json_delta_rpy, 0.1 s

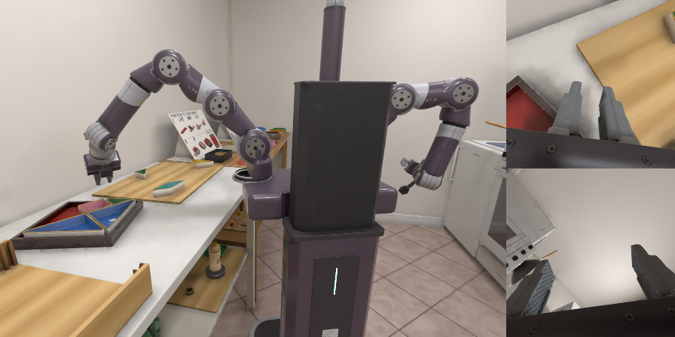R 192 -495 88, 88 -47 -9, 46 77 44, 94. L 159 690 94, 58 32 -75, 51 -86 3, 24. Base. Camera -769 286 382, 95 -12 -27, -12 -99 0

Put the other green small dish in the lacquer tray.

{"left": {"position": {"x": 22.7, "y": -6.1, "z": 0.0}, "rotation": {"roll": 0.6, "pitch": 0.4, "yaw": -2.1}}}
